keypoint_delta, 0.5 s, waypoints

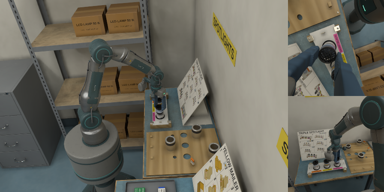R -25 1064 1315, -6 100 4, -79 -7 61, 48. Base. Camera 1183, -6 60 80, 99 10 0

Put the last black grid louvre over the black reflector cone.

R500502498496499505503499499 B500500500
